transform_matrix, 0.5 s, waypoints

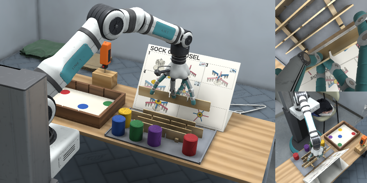R 664 -288 468, 0 0 -100, 100 -5 0, 3, tips 0 -8 147, 90 -29 145, 6 8 147, -6 8 148, -90 -29 145. Camera -841 -644 1257, 84 29 -46, 35 -93 6
matrix: 0.047 0.999 0.002 0.664 0.999 -0.047 0.004 -0.288 0.004 0.001 -1.000 0.468; gripper: 0.003; thumb: 0.000 -0.008 0.147; index: 0.090 -0.029 0.145; middle: 0.006 0.008 0.147; ring: -0.006 0.008 0.148; little: -0.090 -0.029 0.145

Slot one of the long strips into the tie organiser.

matrix: 0.047 0.988 0.147 0.660 0.999 -0.046 -0.010 -0.240 -0.003 0.148 -0.989 0.474; gripper: 0.000; thumb: 0.000 -0.001 0.143; index: 0.089 -0.029 0.145; middle: 0.001 0.002 0.143; ring: -0.001 0.002 0.144; little: -0.089 -0.029 0.145
